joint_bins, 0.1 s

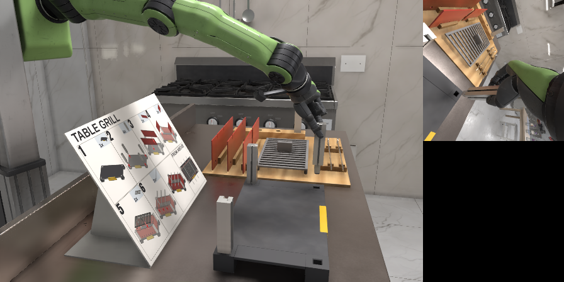R joints -43 85 36 44 50, 284 -800 1060, 17 -48 -86, 94 34 0, 20, tips 15 28 125, 24 64 126, 6 64 125, -10 42 56. Torso joints 852. Base. Camera -603 -1090 1318, 78 55 -30, 57 -82 -2

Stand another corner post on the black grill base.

128 129 126 131 129 14 128 128 128 128 128 128 128 128 128 128 128 128 119 128 128 128
